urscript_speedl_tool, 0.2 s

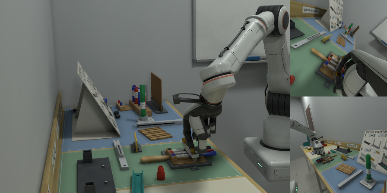R 146 441 1180, 0 100 -1, -18 1 98, 7, tips 21 45 154, 28 85 157, 9 63 98, -14 59 88, -30 57 80. Base. Camera 483, -1 21 98, 100 3 0

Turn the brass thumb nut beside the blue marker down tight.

speedl(in_tool([0.000, 0.000, 0.000, 0.00, 0.00, 0.00]), a=5)
rq_move(247)
set_thumb([-0.007, -0.040, 0.013])
set_index([-0.011, 0.036, 0.014])
set_middle([0.000, 0.000, 0.000])
set_ring([0.000, 0.000, 0.000])
set_little([0.000, 0.000, 0.000])
set_base([0.000, 0.000, 0.00])
